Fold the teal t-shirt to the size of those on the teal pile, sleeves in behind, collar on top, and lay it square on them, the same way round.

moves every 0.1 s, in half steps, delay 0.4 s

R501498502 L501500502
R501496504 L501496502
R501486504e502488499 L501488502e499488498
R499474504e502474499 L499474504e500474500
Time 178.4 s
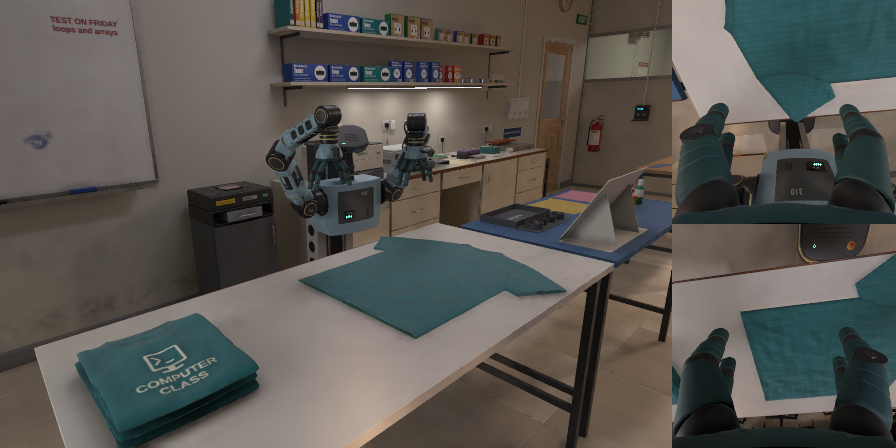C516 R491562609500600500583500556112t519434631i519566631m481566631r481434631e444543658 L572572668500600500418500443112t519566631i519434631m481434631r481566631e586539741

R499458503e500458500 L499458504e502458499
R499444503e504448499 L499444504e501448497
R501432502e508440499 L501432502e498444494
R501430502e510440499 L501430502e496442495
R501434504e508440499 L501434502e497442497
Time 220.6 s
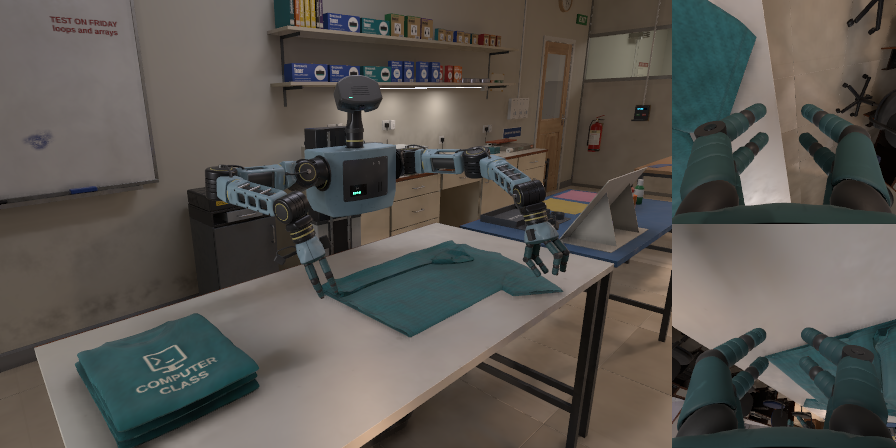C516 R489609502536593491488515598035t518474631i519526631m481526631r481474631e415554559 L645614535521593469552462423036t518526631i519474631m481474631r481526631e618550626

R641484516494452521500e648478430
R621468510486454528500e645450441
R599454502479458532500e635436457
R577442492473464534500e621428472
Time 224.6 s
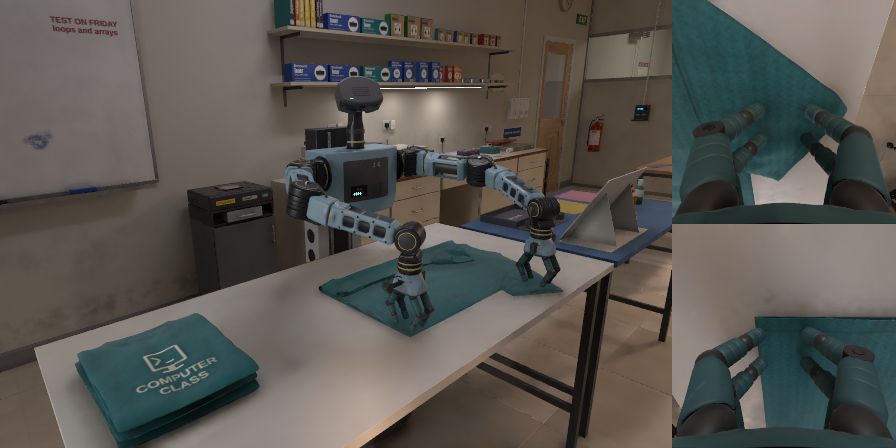C516 R541632500500600500435500576037t518473631i519527631m481526631r481473631e475559535 L649632561500600499565499424039t518527631i519472631m481473631r481527631e621558631

hold
R498500501
R498502501 L499502503
R498504501 L499504503
R499506503 L499506503
R499506503 L499506503
R499506503
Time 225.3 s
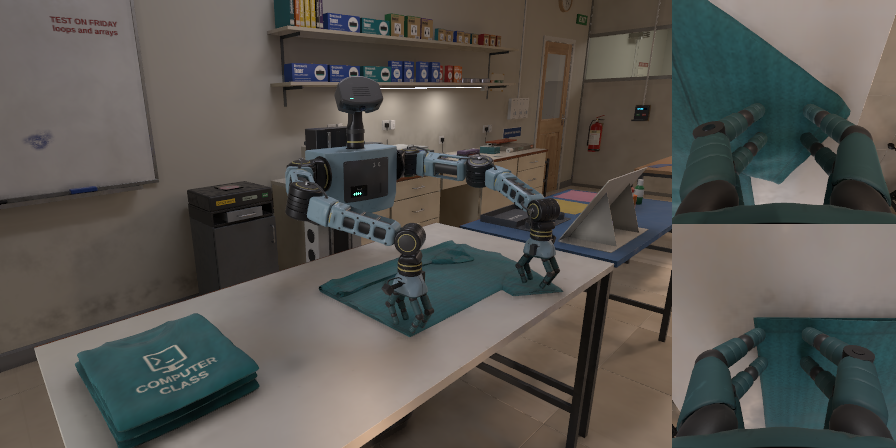C516 R541633500500600500435500576037t518473631i519527631m481526631r481473631e475560535 L649633561500600500565500424039t518527631i519472631m481473631r481527631e621559631

R499506503 L499506503
R501508502 Lt500501500m500499500
Rm500501500 L499504503r500501500
R501506502
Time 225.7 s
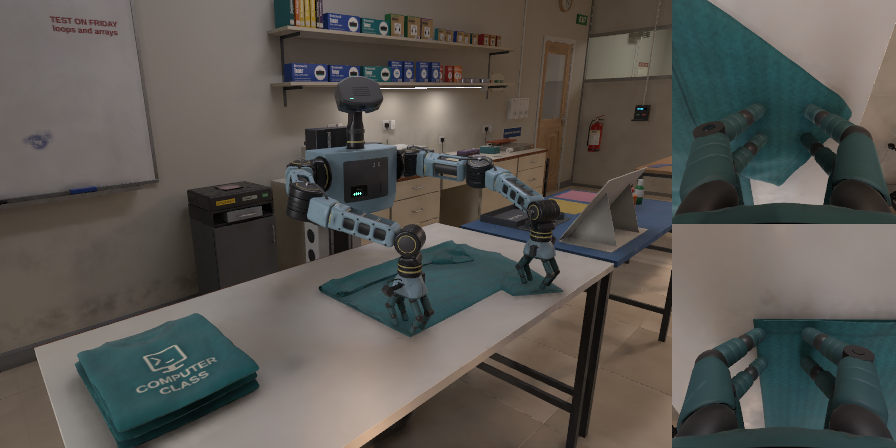C516 R541633500500600500435500576037t518473631i519527631m481526631r481473631e475560535 L649634561500600500565500424039t518527631i519472631m481473631r481527631e621559631

R501504502i500502501
Rm500502501 Li500499500
Lm500498500
L499504503t501500500
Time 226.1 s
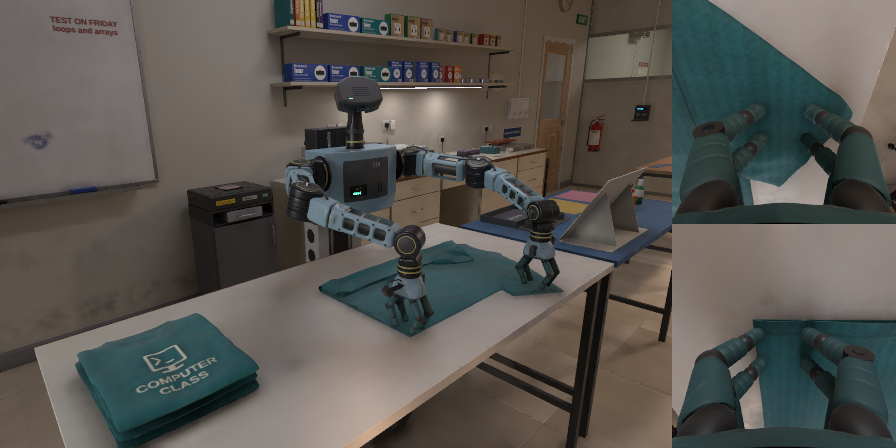C516 R541634500500600500435500576037t518473631i519526631m481526631r481473631e476561535 L649634561500600499565499424039t518528631i519473631m481473631r481528631e621560630

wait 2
Rt500500501i500502501m500502501
hold
Lt500501500
Lm500498501
Li500498501
Rm500502500 Lt499501500r500501500
Rt500499499i500503500
Rt500501499i500499500m500499500r500502500 Lt500497499i500504499m500504499r500496499
R497504503t500502499 L497506505t500493499i500510498m500511498r500489498
R495504506t500504499i500494499m500495499r500506499 L495504506t500486497i500520494m500520494r500479494
R495504506t500511497i500483495m500483495r500517495 L495504506t500480493i500530488m500530488r500471488
R495504506t500519494i500471489m500472489r500528489 L495502506t500480492i500529487m500528487r500472487
R495502506t500522491i500468484m500467484r500532484 L494502506t500489497i500515495m500514495r500486495
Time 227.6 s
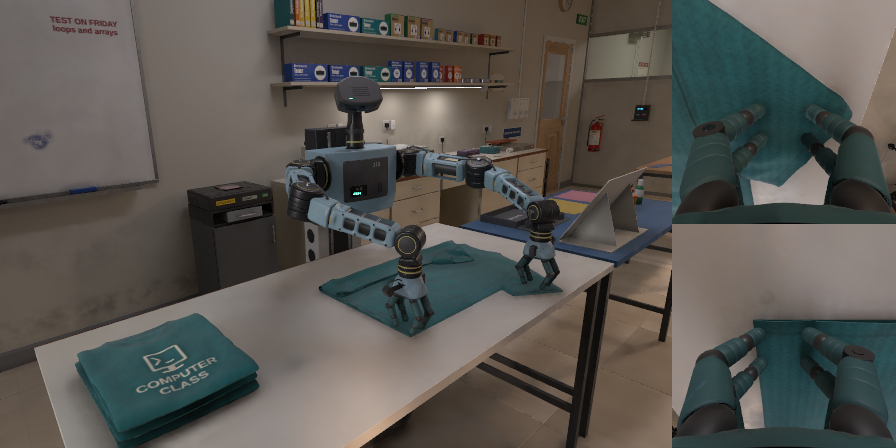C516 R541634500500600500435500576037t519473631i519527631m481527631r481473631e476561535 L649634561500600500565500424039t518528631i519473631m481473631r481528631e621560630

R494500506t500517494i500476488m500475488r500524488 L494500508t500497501i500502501m500507499r500493499
R494500506t500509498i500488495m500485494r500515494 L494502508t500500502i500499503m500503501r500497501
R494502506t500507499i500491497m500488496r500511496 L494504508i500498503m500502501r500499501
R495504506t500505499i500493498m500491497r500510497 L494504508t500501501i500496502m500500501r500500501
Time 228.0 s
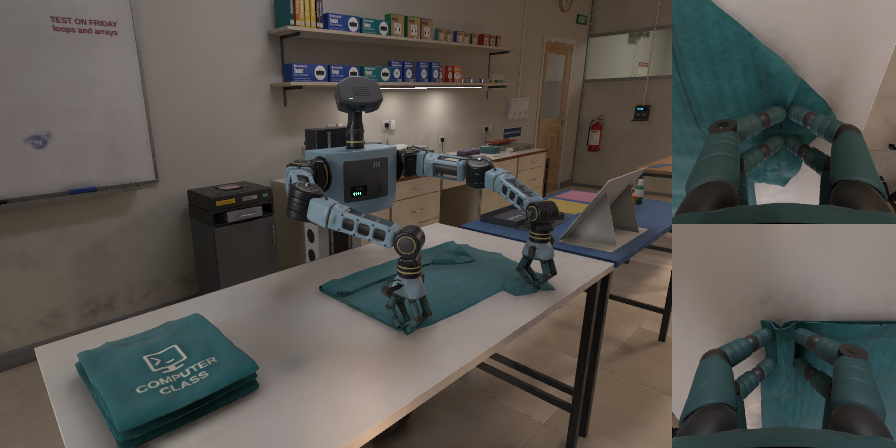C516 R541634500500600500435500576012t519484628i519513627m481513627r481487628e475561535 L648635562500600500565500424000t518511626i519495624m481492626r481508625e622560631

R495504506t500506498i500492497m500490496 L494504508t500501502i500497502r500500501
R494504506t500505499i500493498m500491497r500509497 L494506508t500502502i500496502m500498501r500501501
R494504506t500510497i500487494m500485493r500515493 L494506508t500498500i500501500m500503499r500496499
R494504506t500511496i500486493m500484492r500516492 L494508508t500494498i500506497m500507497r500492497
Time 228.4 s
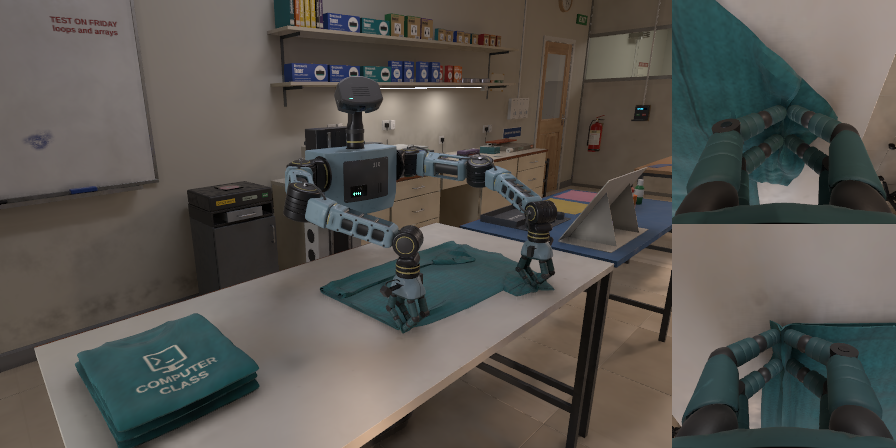C516 R540634501500600500435500576001t519490628i519507626m481508627r481491627e473560535 L647635562500600499565499424000t518511628i519494627m481492628r481509628e622559633

R494506506t500516493i500479488m500477487r500524487 L494506508t500490496i500513494m500514494r500485494
R494506508 L494506508t500489495i500516492m500518491r500482491
Rt500517491i500476485m500475484r500526484 L494506508503500501500t500484492i500523486m500525485r500474485
R494504508t500518491i500475485m500474484r500527484 L492506509t500483491i500525484m500527483r500473483
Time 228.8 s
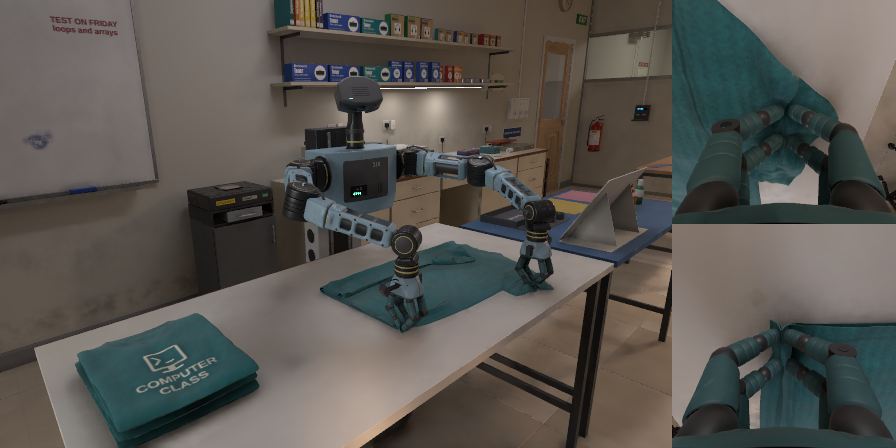C516 R540634502501600500435501576001t518490628i519507627m481508628r481491628e473560535 L647634563501600499565499424004t518512629i519492628m481492628r481509629e623559634

R494504506r500527483 L492506509t500482491r500472483
R494506506i500475484 Lm500527482r500472482
R494506506m500473483 L494506508
L495504506
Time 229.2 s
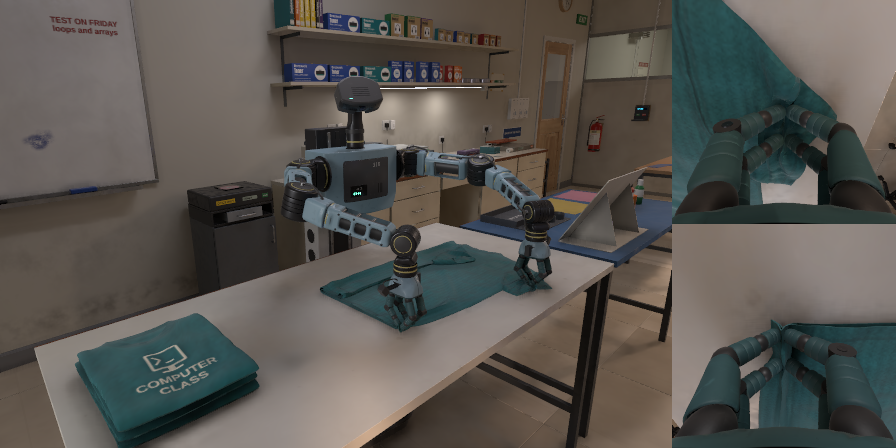C516 R539634502501600500435501576000t519490629i519507627m481508628r481491628e472560535 L646634564500600499565499424000t518509628i519494628m481492628r481508628e624558635

R497504503
hold
L499506503
hold
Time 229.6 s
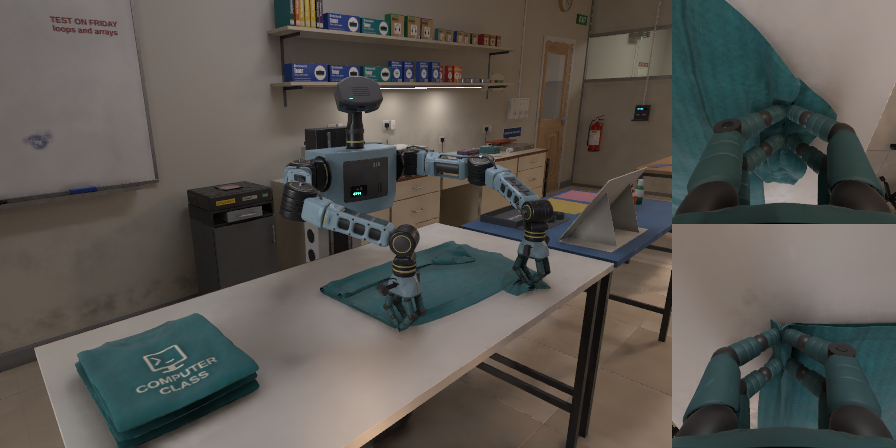C516 R539634503501600500435501576000t519490629i519506627m481508628r481491628e471560535 L646634565500600500565500424000t518509628i519494628m481492628r481508628e624558635

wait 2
R497502503 L497496505
R497498503 L495488506
R497494503 L494476508m500528482
R495490506 L492468509i500526483
R495486506t500519490 L489460512
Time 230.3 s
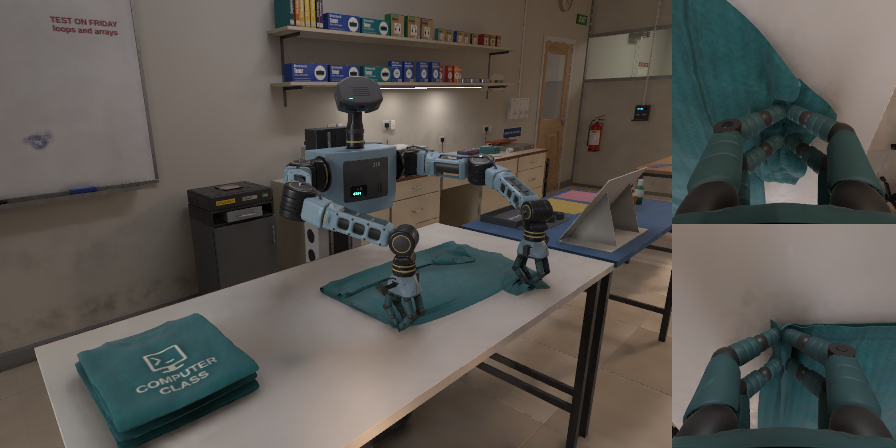C516 R538634503501600500435501576000t519490629i519506627m481508628r481491628e471560535 L645634565500600500565500424000t518509628i519494628m481492628r481508628e624558636

R494484506 L488458514
R495482506 L486456517t500482490
R494482506 L485456519
R494482508 L482454523
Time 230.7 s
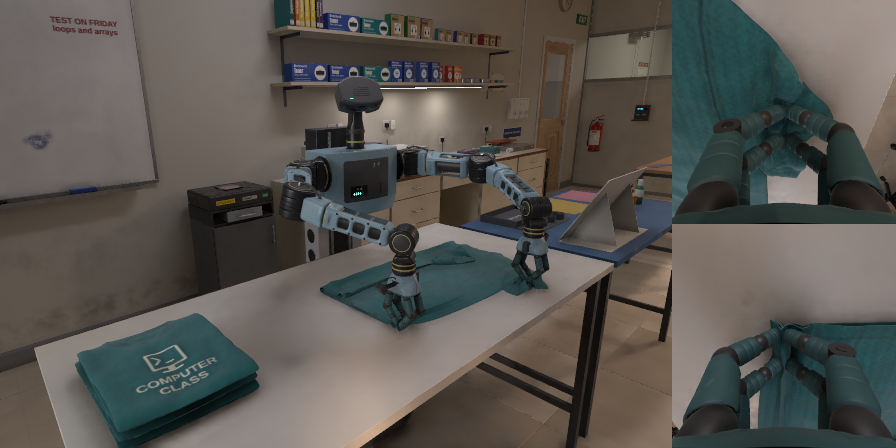C516 R538634504500600500435500576000t519490629i519507627m481508628r481491628e470560535 L645631566500600500565500424000t518509629i519494628m481492628r481508629e625556637

R492480509 L479452526
R491480511 L477452528
R491480511 L474452531
R489482512 L471454534
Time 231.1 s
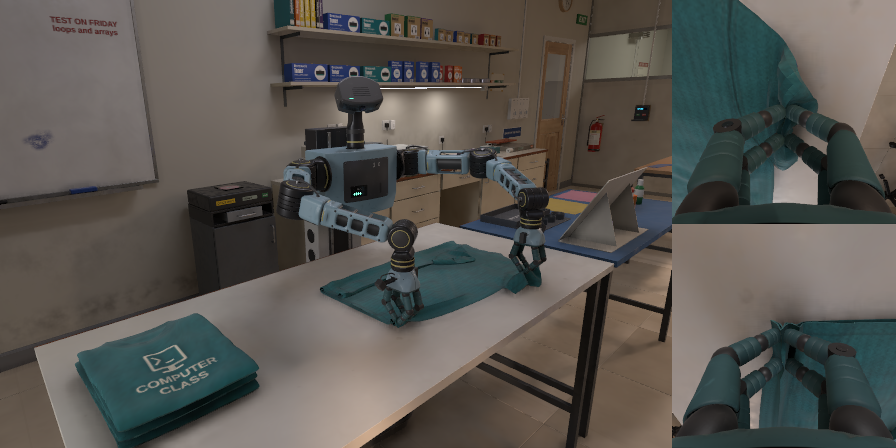C516 R537631504500600500435500576000t519490629i519507627m481508628r481491628e469559535 L643625568500600500565500424000t518509629i519494628m481493628r481508629e627553641

R489482512 L468456537
R487482512 L465458541e509476541
R486482515 L463462543e508478539
R486484515 L462466546e507478542
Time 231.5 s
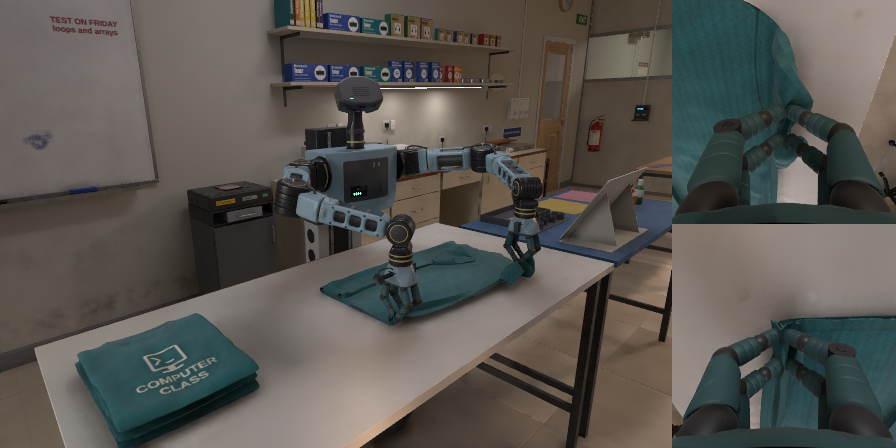C516 R536628506500600500435500576000t519490629i519507627m481508628r481491628e467557534 L639617572500600500565500424000t518509629i519494628m481493628r481508629e629549646

R484486516 L461472548e507486542
R486488515 L459476549
R484490516 L457482549
R485492517 L457486549
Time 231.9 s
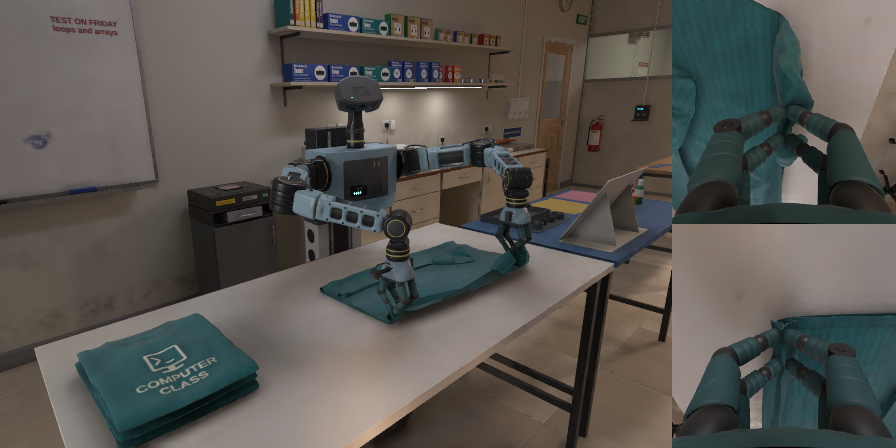C516 R535626507500600500435500576000t519490629i519507627m481508628r481491628e464556535 L635611577501600500565499424000t518509629i519494628m481493628r481508629e631545653

R485494517 L458492551
R485496517 L458498551
R484498516 L458504551
R486500515 L459510549
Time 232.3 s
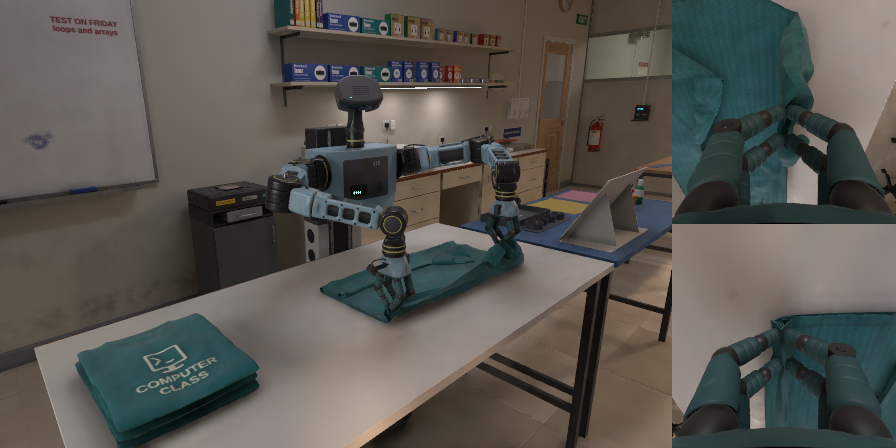C516 R533624510500600500435500576000t519490629i519507627m481508628r481491628e461555535 L628607585501600500565499424000t518509629i519494628m481493628r481508629e632543661

R486502515 L460516546
R488504514 L463522543
R488506514 L465526541
R487508512 L468530537
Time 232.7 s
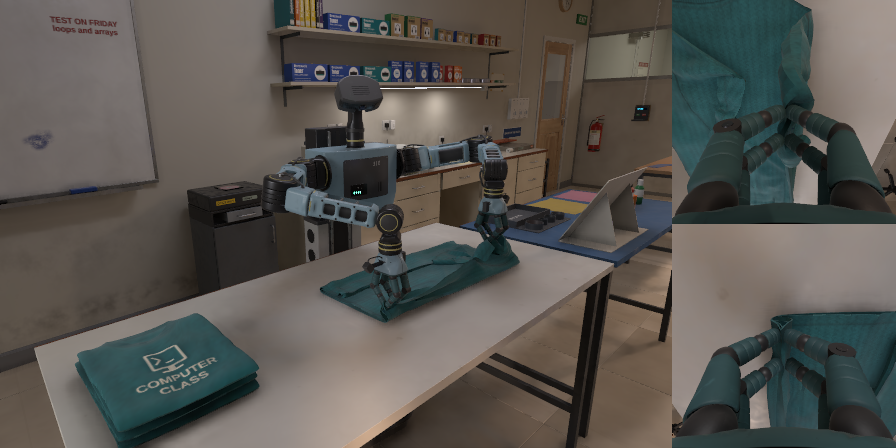C516 R530623512500600500435500576000t519490629i519507627m481508628r481491628e458554535 L622607593501600500565499424000t518509629i519494628m481493628r481508629e633544668

R489508512 L469532535
R489510512 L472536532
R491510511 L474536529
R492512509 L477538528
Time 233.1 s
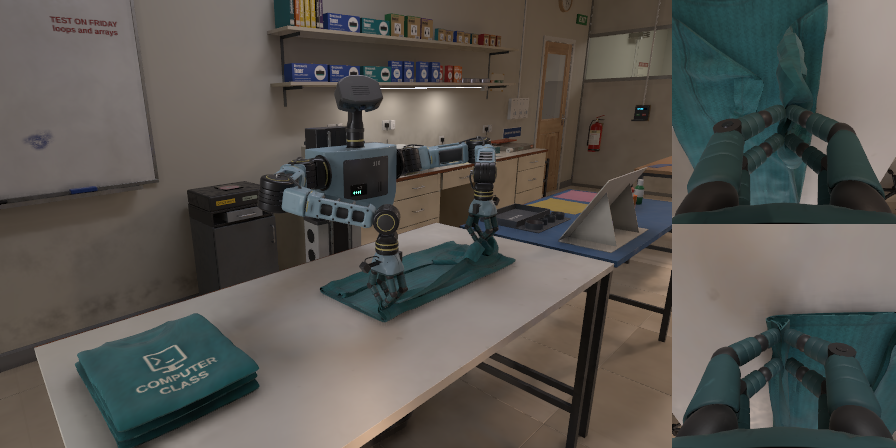C516 R529624514500600500435500576000t519490629i519507627m481508628r481491628e456554535 L616610600501600500565499424000t518509629i519494628m481493628r481508629e633545673

R492512507 L480538523
R494512506 L483538520
R494512506 L486538517
R495512506 L488536514e501506502
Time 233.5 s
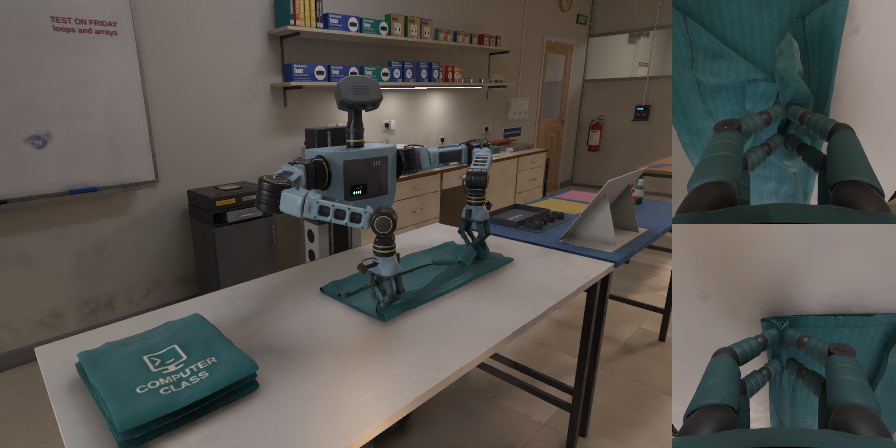C516 R527626516500600500435500576000t519490629i519507627m481508628r481491628e455555536 L612616605500600500565500424000t518509629i519494628m481493628r481508629e633548677

R495510506 L489534512e501504496
R497510503 L492530509
R497508503 L494528508
L495520506
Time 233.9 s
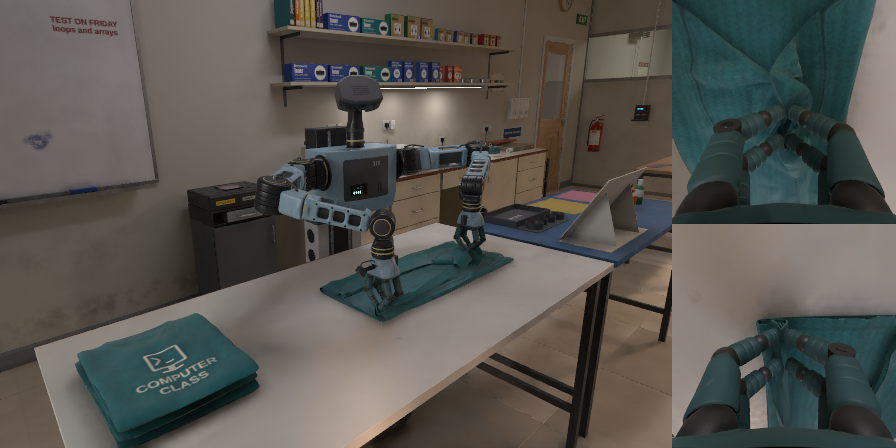C516 R526628517500600500435500576000t519490629i519507627m481508628r481491628e454556536 L610622608500600500565500424000t518509629i519494628m481493628r481508629e633550678

hold
hold
R498500501
hold
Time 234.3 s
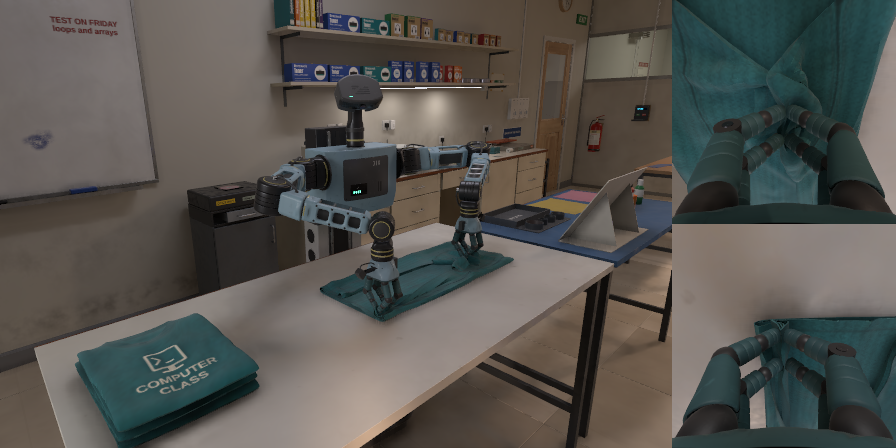C516 R526629517500600500435500576000t519490629i519507627m481508628r481491628e454556536 L608627609500600500565500424000t518509629i519494628m481493628r481508629e633551678

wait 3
R499500503t500518491i500475485m500474484 Lt500483491i500524484m500526483r500473483
Rt500515493i500479488m500478487r500523487 Lt500484492i500523486m500525485r500475485
Rt500511496i500485493m500484492r500517492 L499500503t500489495i500516491m500518490r500481490
R499500503t500509497i500488495m500487494r500514494 Lt500499500i500501500m500503499r500496499
R497500503t500505498i500493497m500491496r500509496 L497500503t500507502i500490503m500492502r500507502
Rt500497500i500504501m500503500r500498500 L497500505t500511502i500486503m500487502r500512502
R495500504501500502500t500491501i500512502m500510502r500490502 L495500506501500504500t500512502i500485503m500486502r500513502
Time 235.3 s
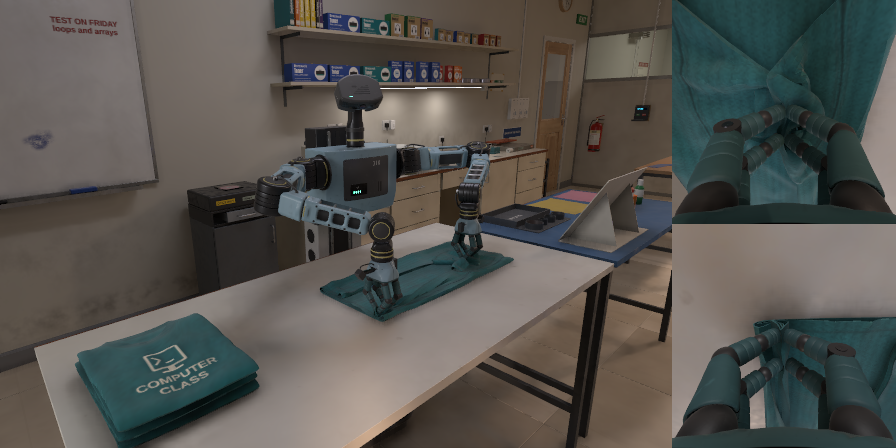C516 R526630517500600500435500576000t519490629i519507628m481508628r481491629e454556536 L608628609500600500565500424000t518509629i519494628m481492628r481508629e633551678

R495500506503500503500t500490502i500513503m500512503r500489503 L494500506504500505500t500507501i500491501m500491501
R492500509t500489501i500513502m500514502r500486502 L492500509506500506500t500504501i500494501m500495501r500505501
R491500511506500505500t500493501m500509501r500491501 L491500511508500506500t500505500i500495500m500495500r500505500
R487500512t500495500i500507500m500506500r500493500 L490500514508500506500t500504500r500504500
R488500514506500505500i500504500r500497500 L488500514509500508500m500497500
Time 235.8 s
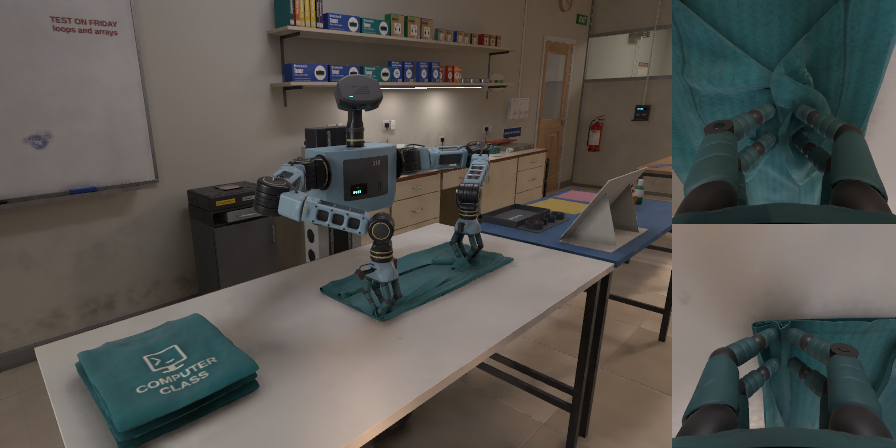C516 R525630518500600500435500576011t519485630i519513629m481513630r481487630e453556536 L608628610499600500565501424022t518520631i519481631m481481631r481519631e633551678

R488500514506500505500 L486498517509500508500
R488500516506500505500 L485498517509500510500
R486500517506500505500 L483498520509500510500
R486498517506500505500 L482498523511500509500
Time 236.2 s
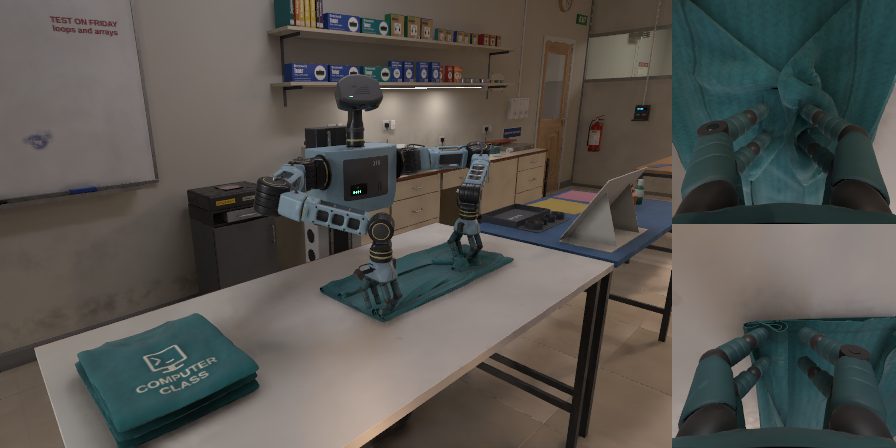C516 R524630519498600503435497576031t519476631i519523631m481524631r481476631e453556536 L607628611496600504565506424032t518525631i519476631m481476631r481524631e633551678

R485498517506500505500 L480496523511500509500
R485498517506500505500 L479496526511500509500
R485498517506500505500 L477496528511500509500
R485498517506500506500 L477496528511500509500
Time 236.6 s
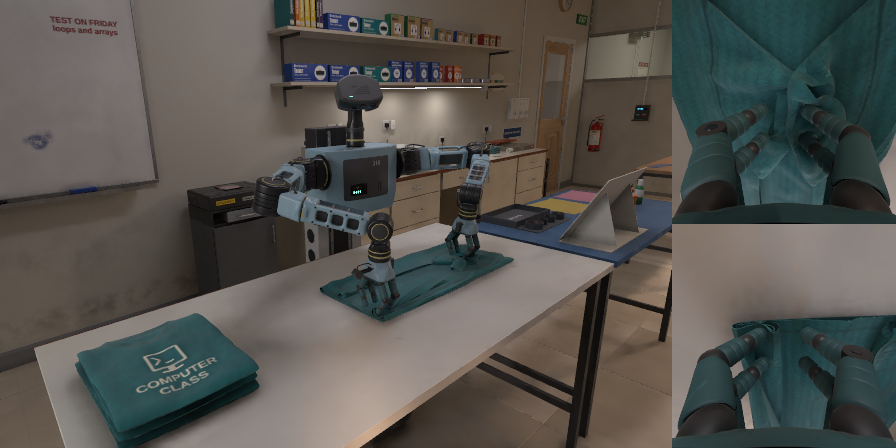C516 R523630521496600505435493576033t519475631i519525631m481525631r481475631e453556536 L605628613492599509565512425034t518525631i519475631m481475631r481525631e633551678

R485498517506500506500 L476496529511500509500
R485498517506500506500 L476496529509502510500
R485498517506500505500 L476496531509502510500
R483498520506500505500 L476496531509500510500
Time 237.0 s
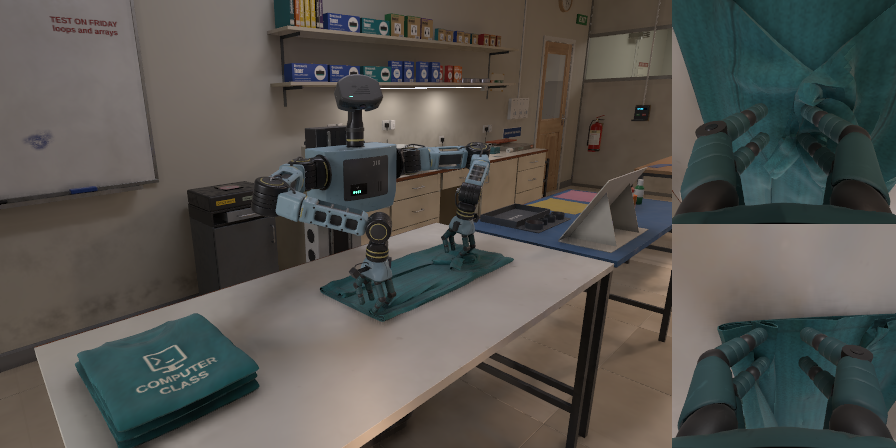C516 R520630524493599509435489576033t519475631i519525631m481525631r481475631e452556536 L601628618487598515564520426034t518525631i519475631m481475631r481525631e633552678

R483498520506500505500 L476496531511500507500
R483498520506500505500 L474498531511500507500
R481498521506500505500 L473498534509500508500
R480498523504500505500 L470500537509500508500
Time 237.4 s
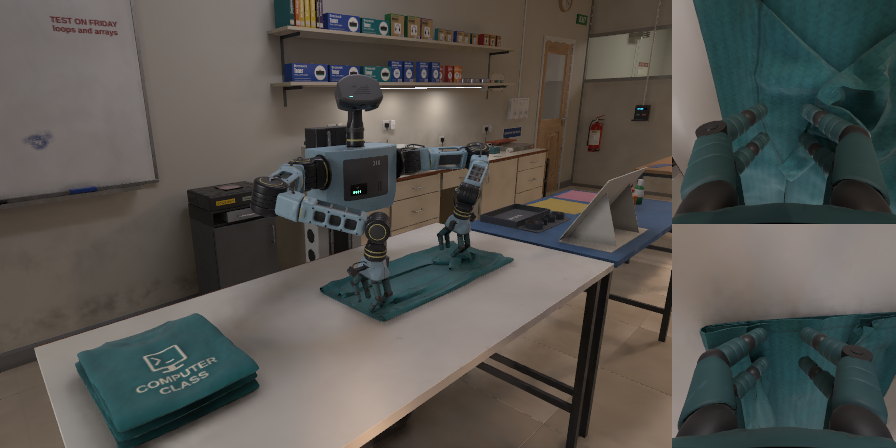C516 R518630527490599512436485575033t519475631i519525631m481525631r481475631e451556536 L597627622482596521562527427034t518525631i519475631m481475631r481525631e633552679

R478498524504500505500 L468498539509500508500
R481498525504500505500 L467498540509500508500
R480498523506500505500 L470498539509500508500
R481500521506500505500 L470500537509500508500
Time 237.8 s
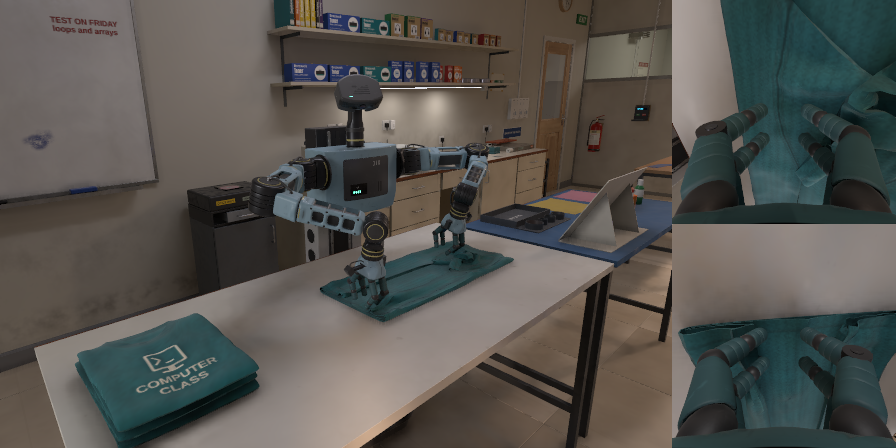C516 R516630529488598514436481575033t519475631i519525631m481525631r481475631e450557537 L594627627479594525561533428034t518525631i519475631m481475631r481525631e633553681

R483500518506500505500 L475500533509500508500
R485500517506500505500 L476500529508500506500
R488498514e498504501 L482498523508500506500e499496498
R493496511505500503500t500499500i500501500m500501500r500499500e504498499 L486498517508500506500t500501500i500499500m500499500r500501500
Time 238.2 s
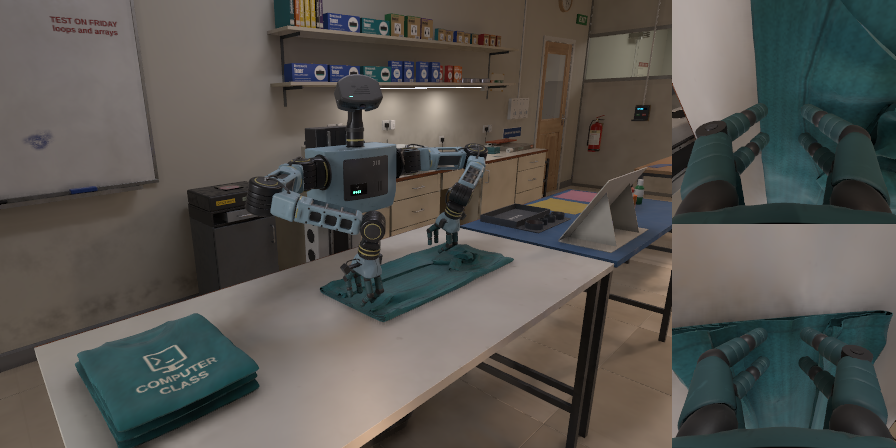C516 R513630533485598516437478574033t519475631i519525631m481525631r481475631e448557537 L589627633475592529560539430034t518525631i519475631m481475631r481525631e632554684

R496494508502498499500e502496499 L492494509505498503500
R499488504499494498500t500498500i500502500m500502500r500498500e500494500 L495490506499494498500t500502500i500498500m500498500r500502500
R503480503496490495500e494490502 L499482504496492493500t500501500e497498509
R505470503496490493500t500498500i500502500m500502500r500498500 L501472504495490491500t500502500i500498500m500498500r500502500
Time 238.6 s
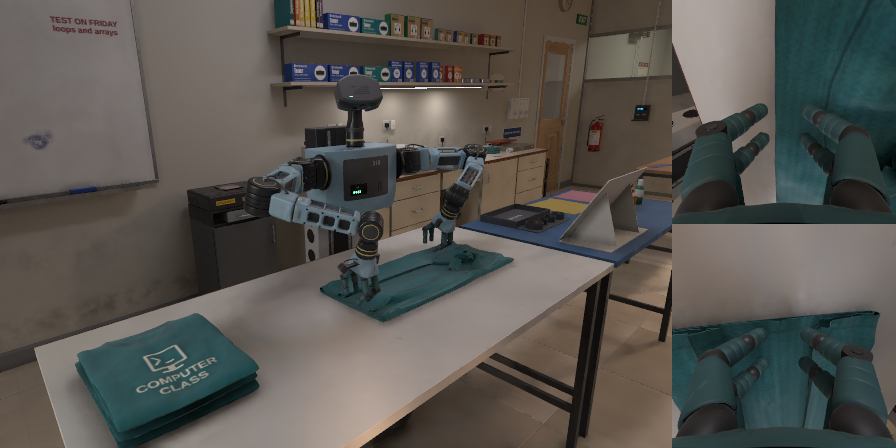C516 R510630536483597520437474573033t519475631i519525631m481525631r481475631e446557538 L585627638471590534558544432034t518525631i519475631m481475631r481525631e632554685

R509460503496490493500 L505464503494490489500t500501500
R513450502496490493500i500502500m500502500r500498500 L507456502494490489500t500502500i500498500m500498500r500502500
R515442501496490493500t500499500 L510448499494490489500t500501500r500501500
R519436500494490494500t500498500i500502500m500502500r500498500 L512442498495490491500t500502500i500498500m500498500r500502500
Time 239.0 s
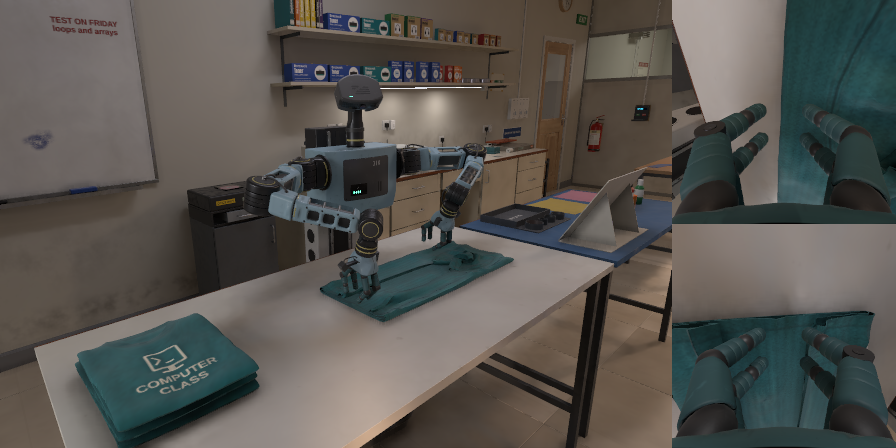C516 R510628536484597519435475571037t519473631i519526631m481526631r481473631e446556538 L585625638471590533560544434037t518527631i519474631m481474631r481527631e632554686

R521428500494490494500 L515436495495490491500t500501500
R525424498496490493500t500498500i500502500m500502500r500498500 L517432495495490491500t500502500i500498500m500498500r500502500
R529420497496488493500 L520428490497490490500t500501500
R528422495496490493500m500501500r500499500 L521428487497492490500
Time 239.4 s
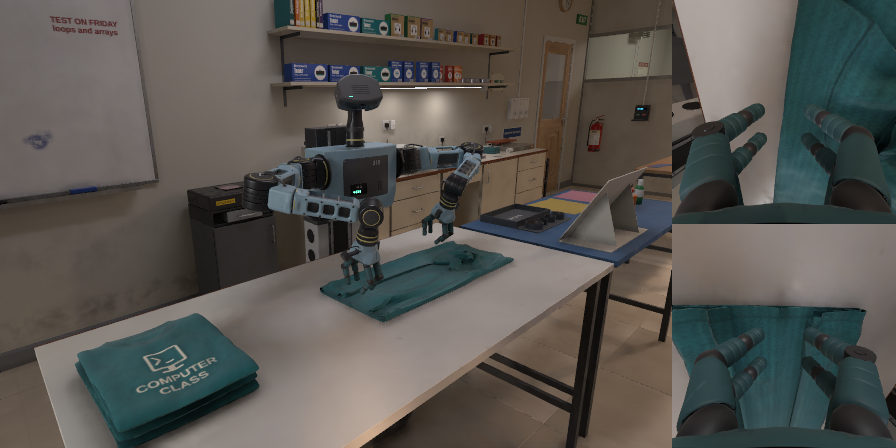C516 R512620536486598516430479568040t519472631i519528631m481528631r481472631e445554538 L586618638475592529567538436040t518528631i519472631m481472631r481528631e630553691

R522442495496492495500 L516446491498494492500
R512466498
hold
L500496500
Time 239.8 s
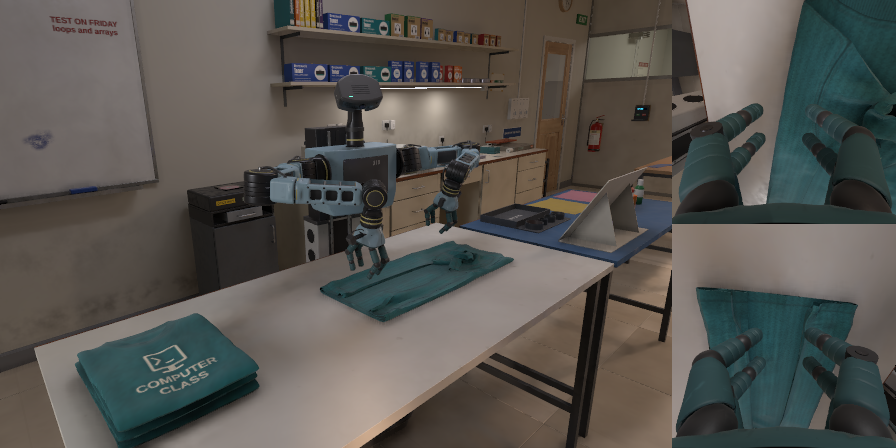C516 R516610536489599512426483565043t519470631i519530631m481530631r481470631e446550538 L589609637477594525571534438043t518530631i519471631m481471631r481530631e629551694

hold
R498498501
hold
hold
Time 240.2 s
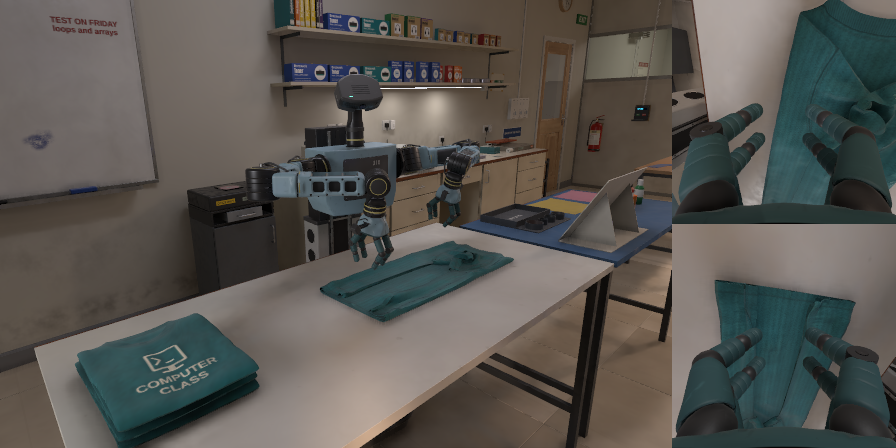C516 R519603535491599511424486563044t519470631i519530631m481530631r481470631e448548537 L591603636480595524574531440044t518530631i519470631m481470631r481530631e629550694

hold
L498500501
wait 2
B500501503
B499504513
B497508528
B495512542
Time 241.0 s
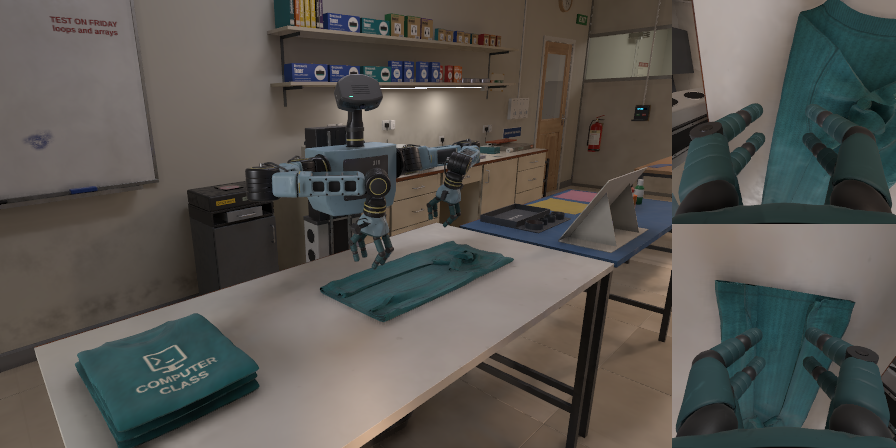C516 R519603535491599511424486563044t519470631i519530631m481530631r481470631e448548537 L591603636480595524574531440044t518530631i519470631m481470631r481530631e629550694

B494515554
B493518564
B492519572
B491520576
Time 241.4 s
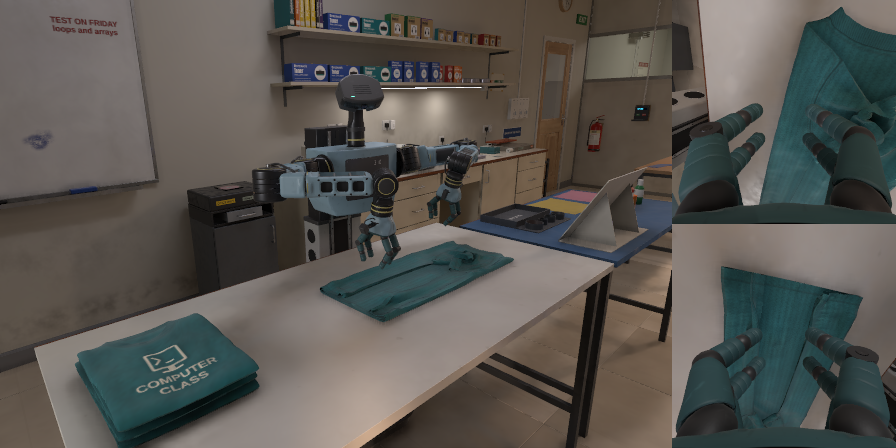C516 R526603537490599510420486559044t519470631i519530631m481530631r481470631e453548537 L592602641479595523577531444044t518530631i519470631m481470631r481530631e628550700

B491521576
B491521573
B492519568
B493516560
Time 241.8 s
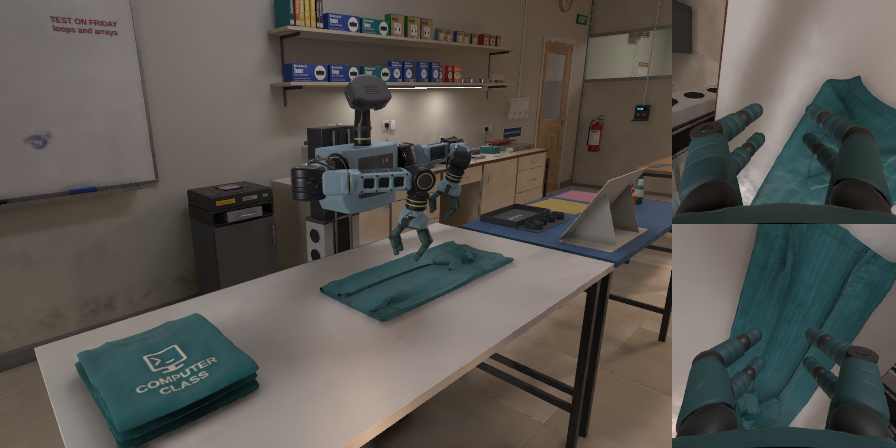C516 R552603550488599508411486542044t519470631i519530631m481530631r481470631e478548535 L597603666475595518586531460044t518530631i519470631m481470631r481530631e622550727

B495513549
B496510535
B498506521
hold
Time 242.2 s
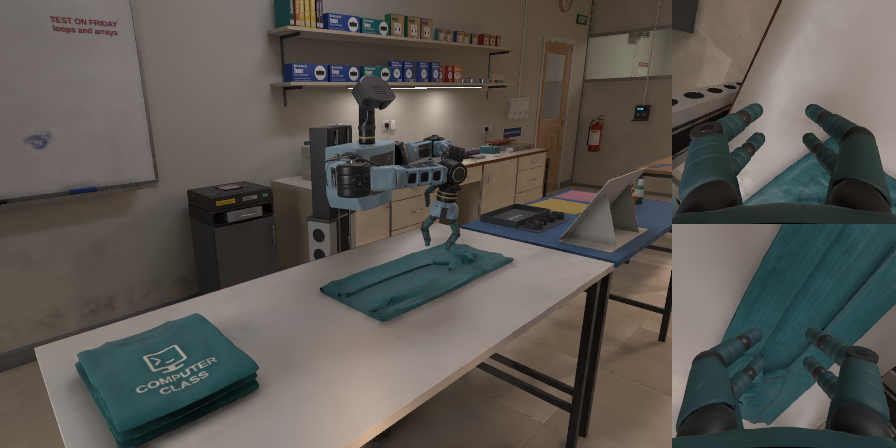C516 R576602570487599505404486523044t519470631i519530631m481530631r481470631e508548540 L597603692471595512593531478044t518530631i519470631m481470631r481530631e607550758

hold
hold
hold
hold
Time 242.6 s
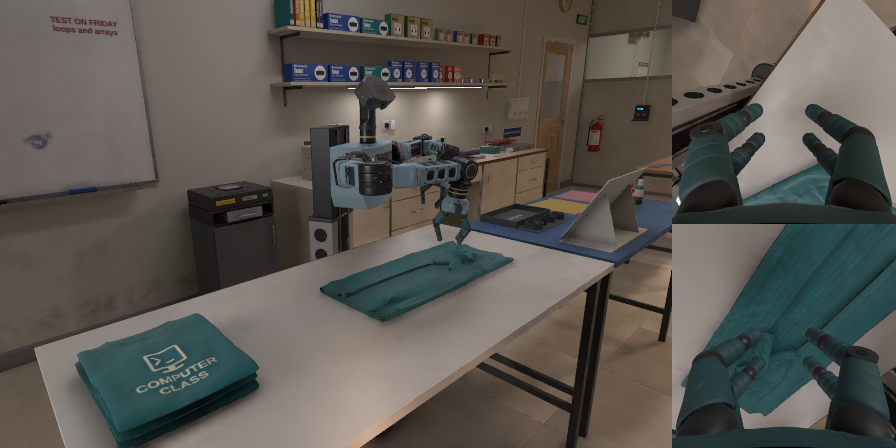C516 R585602580486599504402486514044t519470631i519530631m481530631r481470631e523548545 L595603703470595510594531487044t518530631i519470631m481470631r481530631e597550773

R509498508499496498500 L500500494499496498500
R521500512499492498500 L503500484501492496500
R533500517501488497500 L506500473502488493500
R541500523501484497500 L509500468502484493500
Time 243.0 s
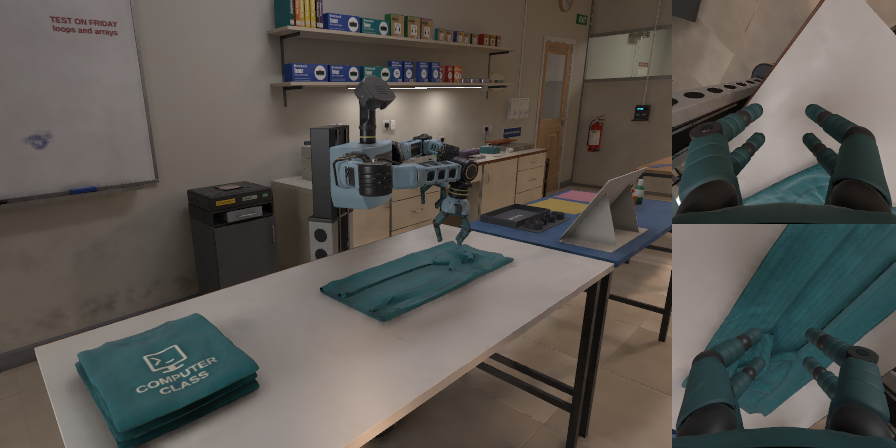C516 R585603580487599504402486514044t519470631i519530631m481530631r481470631e523548545 L595603703470595510594531487044t518530631i519470631m481470631r481530631e597550773

R548500527501482496500 L509500463501482491500
R552500532500480494500 L510500459501480489500
R557502534502478493500 L511500455500478487500
R562502537502476493500 L513502450502476487500
